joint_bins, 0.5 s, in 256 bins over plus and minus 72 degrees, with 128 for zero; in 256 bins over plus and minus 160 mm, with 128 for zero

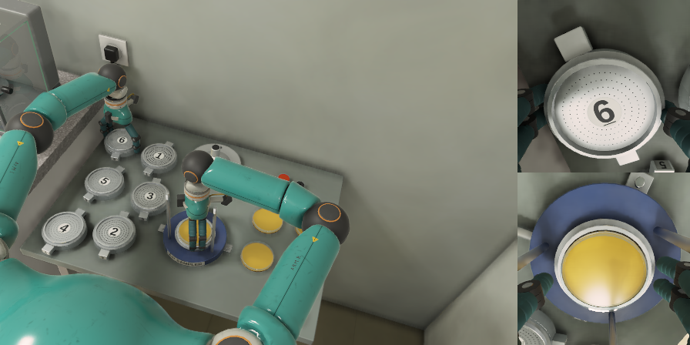R joints 111 42 -77 102 91 -85 -123, 457 -5 52, 1 2 -100, -88 -47 -1, 96, tips 0 -57 146, 12 56 146, -12 56 147. L joints 109 50 -92 36 -73 80 -96, 682 334 21, 0 -1 -100, -25 -97 1, 96, tips 0 58 146, 12 -55 147, -12 -55 147. Torso joints 394. Base. Camera -141 -252 999, 66 12 -74, 31 -94 12

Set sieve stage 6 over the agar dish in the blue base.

142 131 138 125 144 114 126 195 128 128 128 128 128 128 128 128 128 140 141 127 160 127 133 164 164 128 128 128 128 128 128 128 128 128 128 128 128 128
